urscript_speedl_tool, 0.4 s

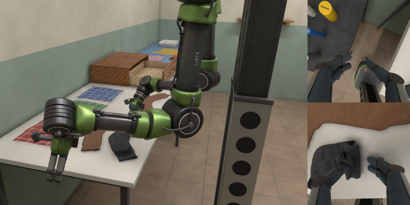R -92 618 1210, -16 96 -22, 55 27 79, 40, tips 0 -29 145, 12 28 147, -12 28 147. L -271 492 645, -21 98 -1, -3 0 100, 34, tips 0 26 145, 12 -25 147, -12 -25 147. Base. Camera 642, 1 37 93, 100 -3 0

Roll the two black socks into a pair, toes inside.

speedl(in_tool([0.001, -0.013, 0.004, 0.12, 0.00, 0.01]), a=5) # right
rq_move(255) # right
set_thumb([0.000, 0.029, -0.009]) # right
set_index([0.000, -0.025, -0.007]) # right
set_middle([0.000, -0.025, -0.007]) # right
speedl(in_tool([0.000, 0.000, 0.000, 0.00, 0.00, 0.00]), a=5) # left
rq_move(186) # left
set_thumb([0.000, 0.000, 0.000]) # left
set_index([0.000, 0.000, 0.000]) # left
set_middle([0.000, 0.000, 0.000]) # left
set_base([0.000, 0.000, 0.000])
